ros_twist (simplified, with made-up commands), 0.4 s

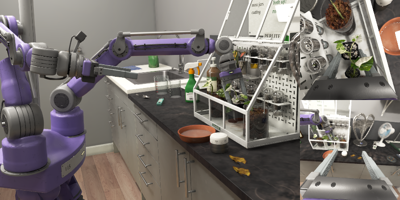R 385 -241 1200, 87 44 -25, 45 -89 -2, 80. L 717 159 999, 23 -23 -95, -95 -24 -17, 55. Camera 630 -1161 1340, -20 95 -23, 98 19 -7

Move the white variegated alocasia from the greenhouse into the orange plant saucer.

right_twist: {linear: {x: 0.000, y: 0.000, z: 0.000}, angular: {x: 0.00, y: 0.00, z: 0.00}}
right_gripper: {position: 0.080}
left_twist: {linear: {x: -0.068, y: -0.011, z: 0.190}, angular: {x: 0.00, y: 0.00, z: 0.13}}
left_gripper: {position: 0.052}
